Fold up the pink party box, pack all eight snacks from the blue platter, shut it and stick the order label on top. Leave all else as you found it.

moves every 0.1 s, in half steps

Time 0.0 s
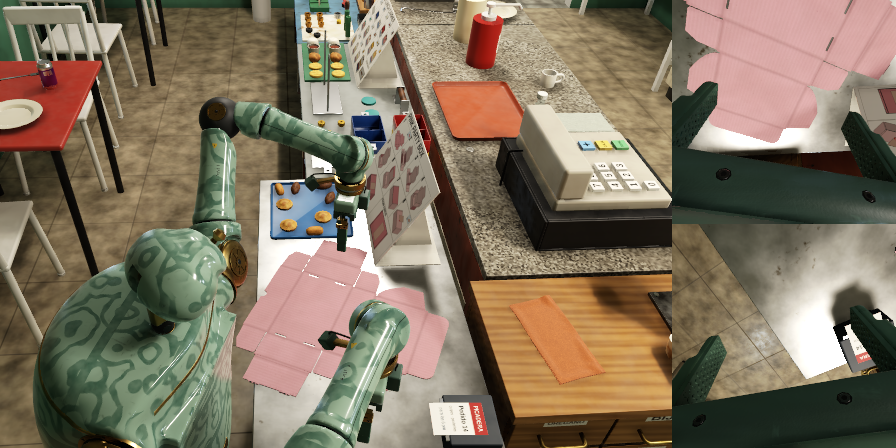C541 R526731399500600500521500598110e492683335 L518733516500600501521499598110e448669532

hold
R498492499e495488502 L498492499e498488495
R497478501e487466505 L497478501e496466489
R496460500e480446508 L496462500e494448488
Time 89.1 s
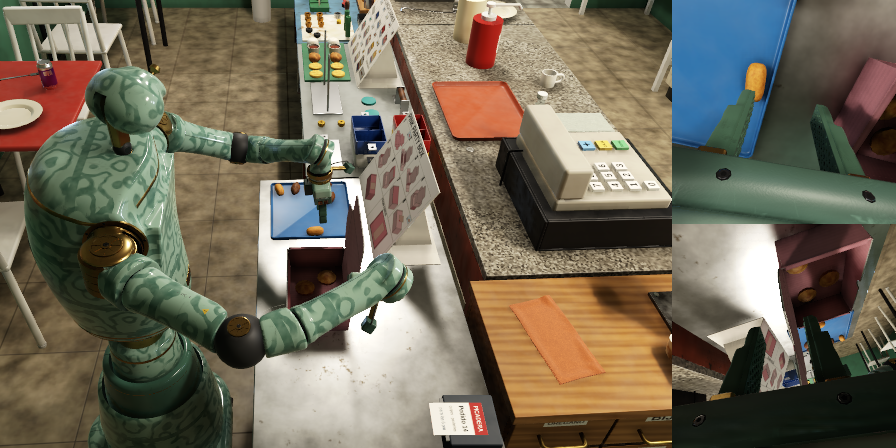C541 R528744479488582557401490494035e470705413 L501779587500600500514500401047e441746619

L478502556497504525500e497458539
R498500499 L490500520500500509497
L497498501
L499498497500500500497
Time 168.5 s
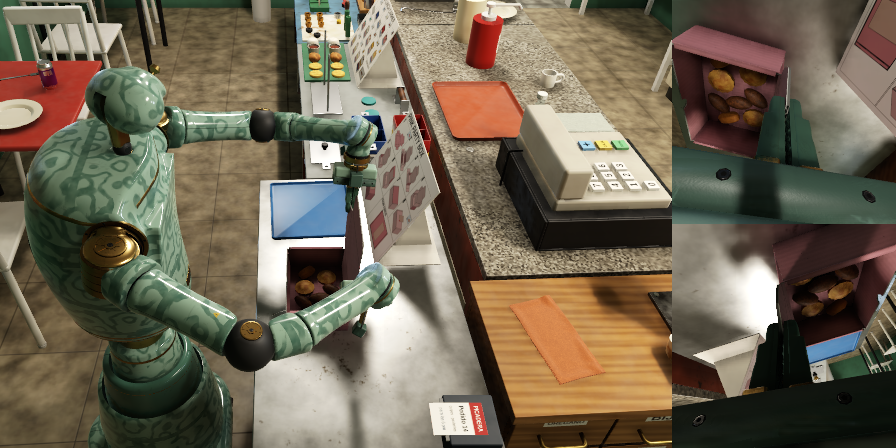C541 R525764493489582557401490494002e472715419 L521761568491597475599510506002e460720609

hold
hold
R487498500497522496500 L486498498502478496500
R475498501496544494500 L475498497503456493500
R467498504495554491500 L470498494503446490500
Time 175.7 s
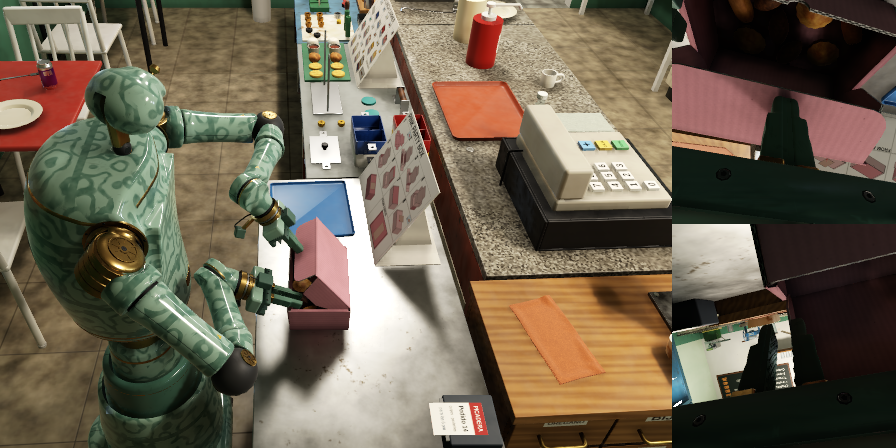C541 R490776499592539505495499600014e462749429 L490763531553585503494500600000e464718601

R482508427497496505495e469480421
R509502422499500511500e490444420
R529494432498500517500e501428429
R541486451498500523500e508424446
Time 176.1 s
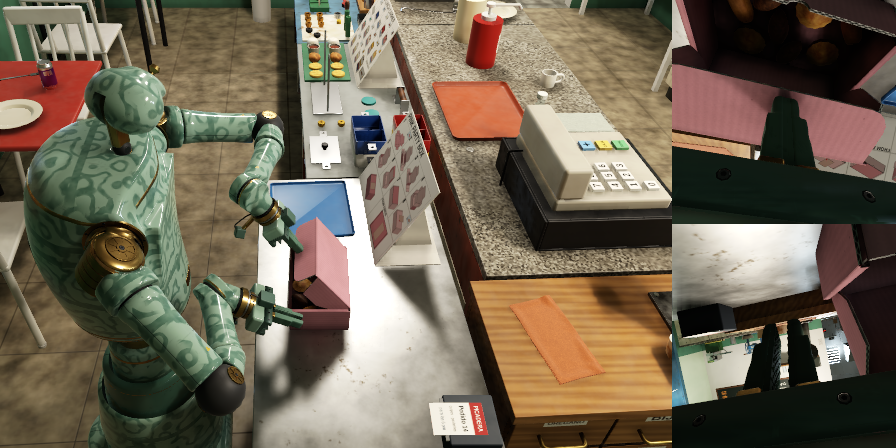C541 R493776485589546506494500600008e458740412 L490763531553585503494500600000e464718601

R548480470499502530500e514426467
R553476481499502535500
R552476489498500537492
R548478497498500537500
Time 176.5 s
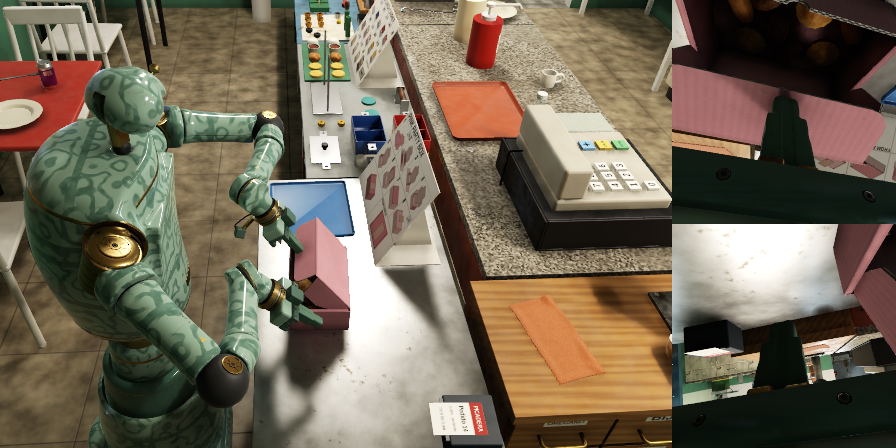C541 R505771480573568504494501600000e461724406 L490763531553585503494500600000e464718601

R548480506500500538500
R548484516500500538500
R546486524498500537500
R543490530498500537500
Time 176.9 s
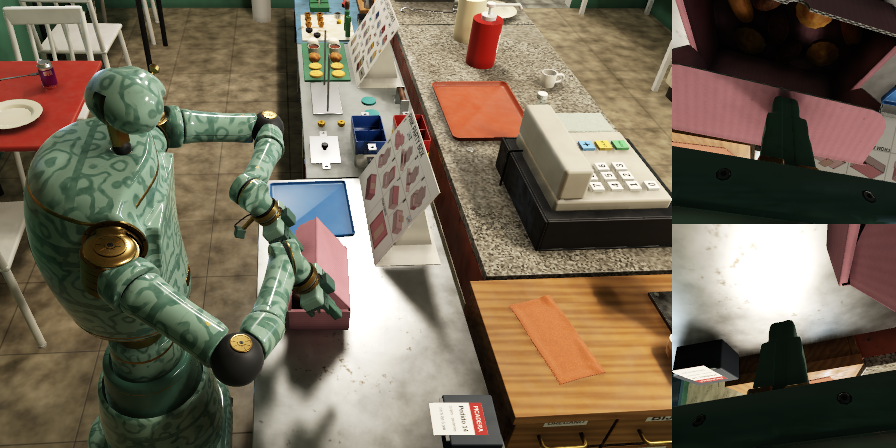C541 R515768485551586503494501600000e468716411 L490763531553585503494500600000e464718601

R540494537499502535500
R536496544500502533500
R528500551498500532500
R520506561499500530500
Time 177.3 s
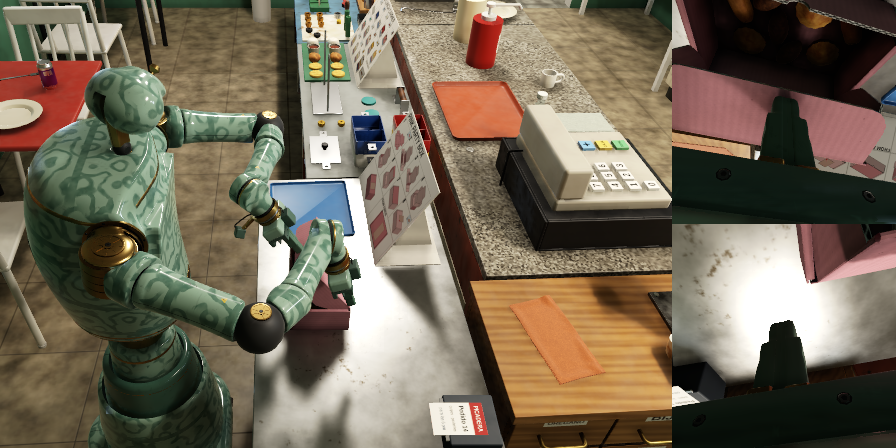C541 R523768495528596501494501600000e476712426 L490763531553585503494500600000e464718601

R513510570500500527500
R505516582499500524500
R499522590499500521500
R496526596499500520500
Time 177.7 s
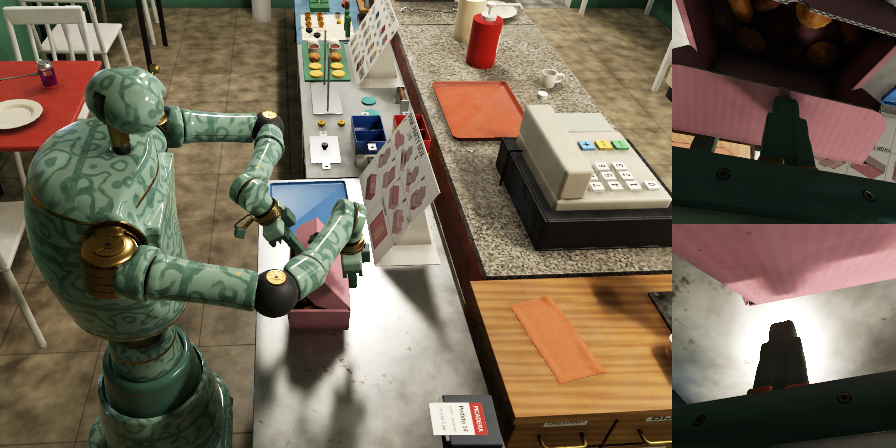C541 R523772514509600500494500600000e481713448 L490763531553585503494500600000e464718601

R490528595498500517500
R478530596500500513500
R476526577501500507500
R485514540
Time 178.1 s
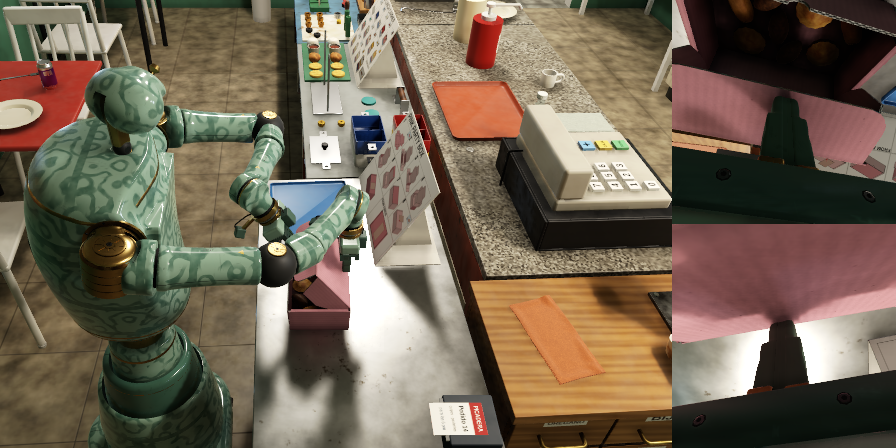C541 R519778532499600500494500600000e479716470 L490763531553585503494500600000e464718601

R496504509
hold
hold
R495506497500502500500 L498518499500502500500
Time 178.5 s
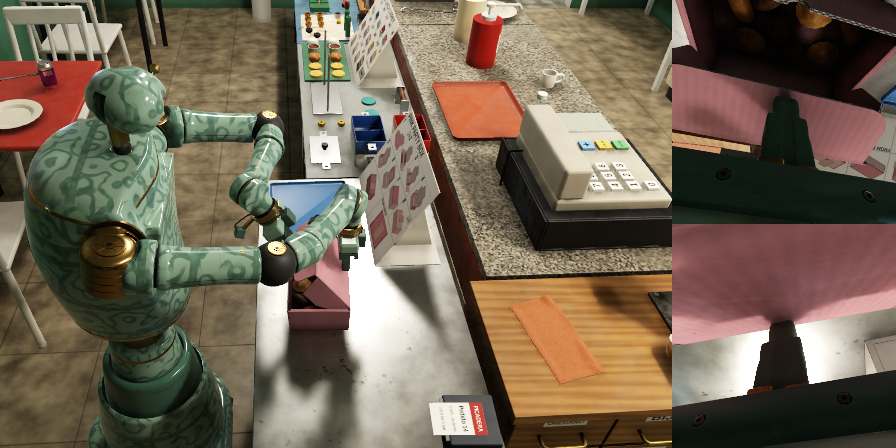C541 R519778532500600500494500600000e479716471 L490763531553585503494500600000e464718601

R490510497500504500500 L496534500500504500500
R488514497500504500500 L495540502500504500500
R488516497499504502500 L495538502
R487516498 L493536501500502500500
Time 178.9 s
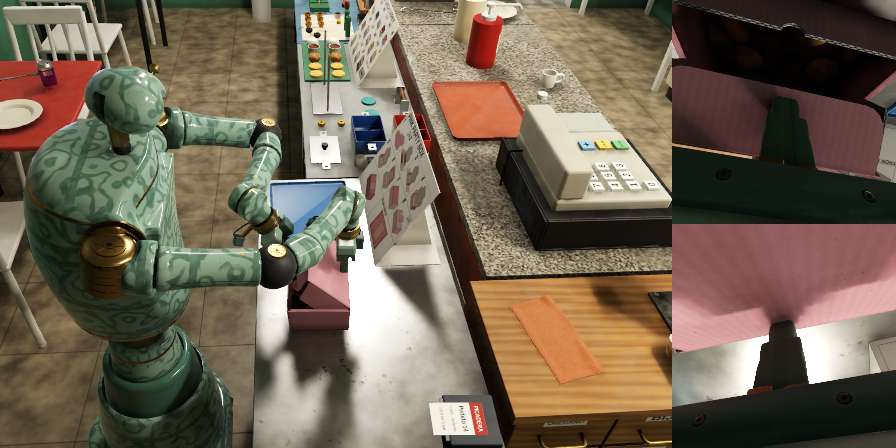C541 R518779532501600500497500600000e479717470 L489770531553585502497500600000e462724602

R489516499 L492534503
R489516499 L493534501
R492516498 L493534501
R492516498 L493530501
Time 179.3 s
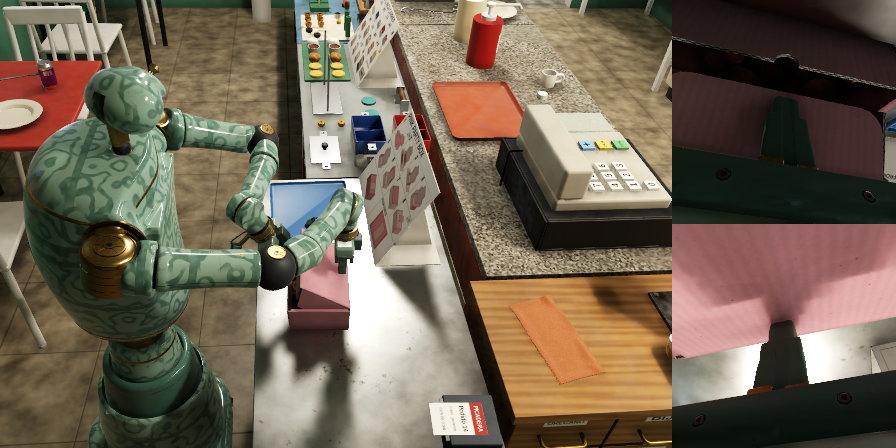C541 R516780531500600500497500600000e479718470 L486779531553585502498500600000e461729602

R492518498 L493524501
R494518499 L497518501
R494516499 L500514500
R496516498 L502508501
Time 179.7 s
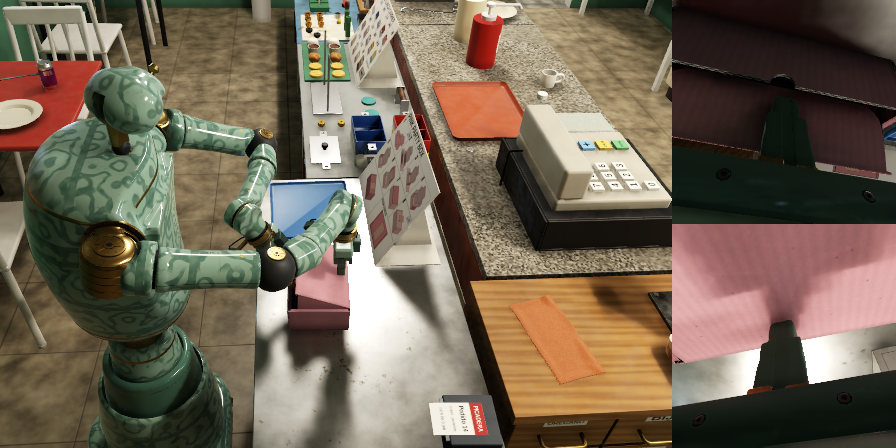C541 R516782531500600500497500600000e479718470 L485783531553585502498500600000e459732602

R496518498 L499502502
R496518498 L490496502
R496518498 L484490501
R496518498 L485484499
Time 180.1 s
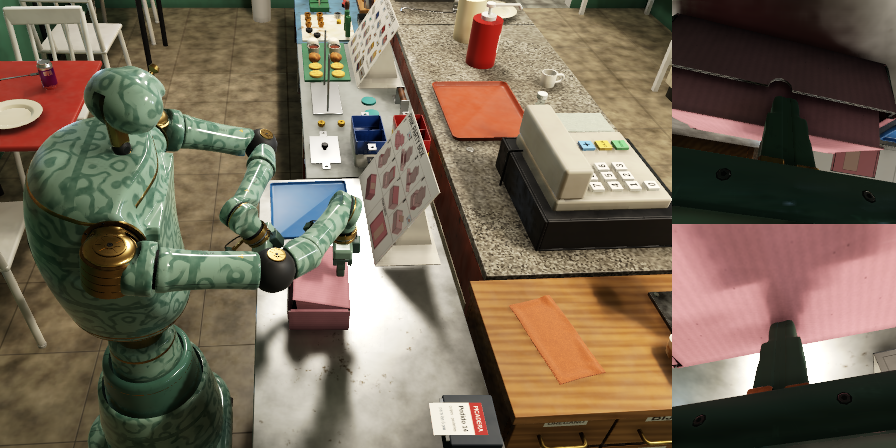C541 R516783531500600500497500600000e479719469 L482782531553585502498500600000e459732602

R498518499 L487482500
R498516499 L491476500
R501514498 L496476500
L500486500
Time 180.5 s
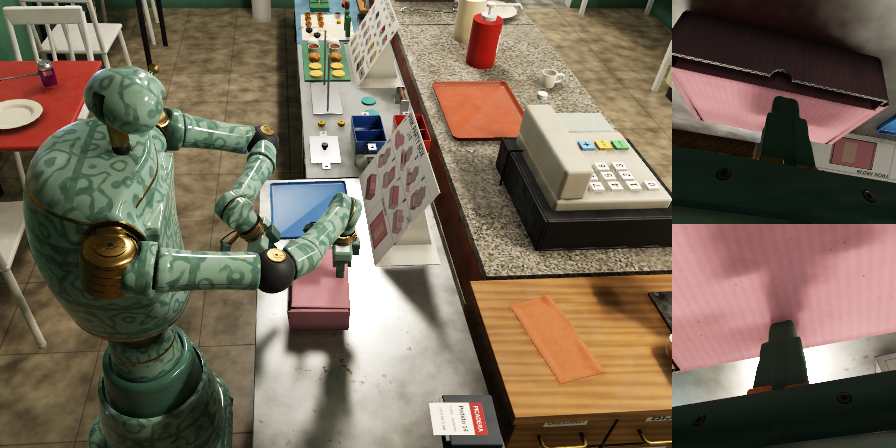C541 R515784531499600500497500600000e478720470 L480777531553585501498500600000e461729602

hold
R501510498
L500500500
L504502500
L529522500
